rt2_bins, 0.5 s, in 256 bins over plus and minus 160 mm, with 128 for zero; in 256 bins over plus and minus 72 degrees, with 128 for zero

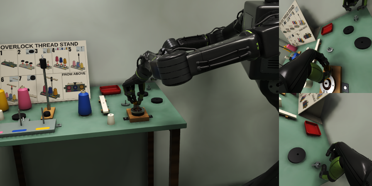R 517 -358 852, 9 -2 -100, 96 -25 9, 17, tips 17 25 107, 18 70 108, 6 44 74, -10 40 66, -22 39 60. L 518 -36 860, -1 -1 -100, -81 58 1, 17, tips 15 -31 124, 23 -63 125, 6 -64 125, -10 -41 58, -21 -40 53. Base. Camera 285 1137 1332, 17 -92 -34, -98 -18 -1

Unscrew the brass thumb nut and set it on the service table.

0 128 128 128 128 128 128 208 128 128 128 128 128 128 128 128 128 128 128 128 128 128 128 129 127 129 128 127 230 249 128 128 128 128 128 128 128 128 128 128 127 127 128 127 127 128 128 128
